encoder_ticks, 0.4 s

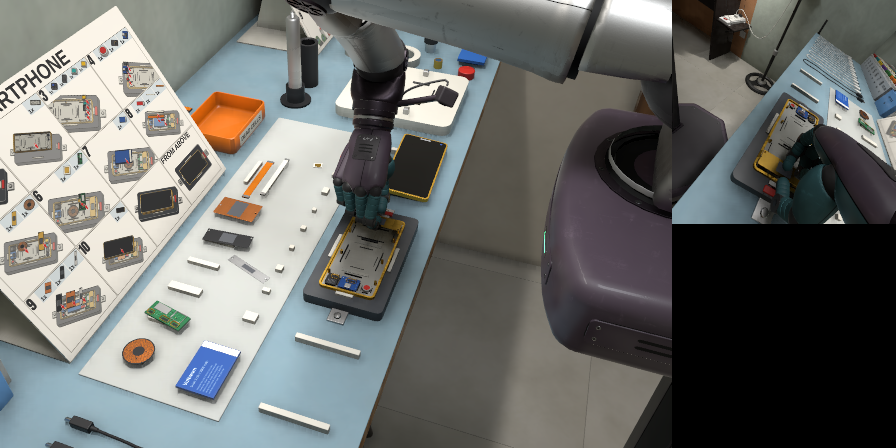R joints 4 84 -48 89 -103 -86 6, 380 -172 16, -12 0 -99, -1 100 1, 2, tips 18 35 106, 18 59 108, 7 43 74, -10 40 66, -22 40 59. Torso joints 855. Camera 189 556 674, 25 -71 -66, -94 -34 1
2093,3008,1500,3059,879,1067,2117,2,18,35,106,18,59,108,7,43,74,-10,40,66,-22,40,59,855

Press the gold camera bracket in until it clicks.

2092,3011,1502,3058,882,1071,2118,18,18,26,108,16,75,108,7,43,74,-10,40,66,-21,40,59,855
